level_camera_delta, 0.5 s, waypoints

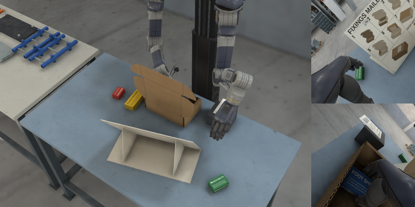R 38 1414 1254, -3 100 -4, 82 0 -58, 50, tips 15 14 124, 21 79 126, 4 79 126, -12 79 121, -28 76 109. L 199 1239 975, 0 100 0, 65 0 76, 96, tips 15 12 123, 21 -106 124, 4 -106 125, -13 -107 122, -28 -104 102. Base. Camera 2284, -5 74 67, 100 7 0

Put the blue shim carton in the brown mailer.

R500501500500500500505t500497500i500503500m500503500r500503500l500504500 L500500500t500500500 B500500500
